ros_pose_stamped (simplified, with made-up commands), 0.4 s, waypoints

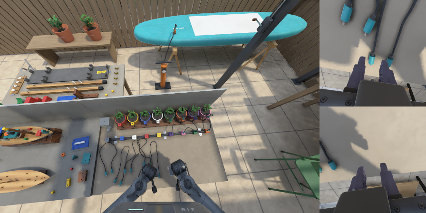R 110 -110 88, -20 -4 -98, 15 -99 1, 30. L 91 53 63, -19 -3 -98, 12 -99 0, 30. Base. Head 0 66. Camera 220 0 954, 41 0 -91, 0 -100 0
right_pose: {position: {x: 0.1099, y: -0.1096, z: 0.0881}, orientation: {x: 0.992, y: 0.076, z: -0.102, w: 0.012}}
right_gripper: {position: 0.0303}
left_pose: {position: {x: 0.0913, y: 0.0526, z: 0.0631}, orientation: {x: 0.994, y: 0.060, z: -0.095, w: 0.007}}
left_gripper: {position: 0.0299}
base: {forward: 0.0000, left: 0.0000, turn_left: 0.000}
head: {pan: -0.001, tilt: 1.150}

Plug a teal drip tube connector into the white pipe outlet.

right_pose: {position: {x: 0.1102, y: -0.1098, z: 0.0882}, orientation: {x: 0.992, y: 0.076, z: -0.102, w: 0.012}}
left_pose: {position: {x: 0.0722, y: 0.0492, z: 0.0168}, orientation: {x: 0.965, y: 0.055, z: -0.256, w: 0.015}}
base: {forward: 0.0000, left: 0.0002, turn_left: 0.000}
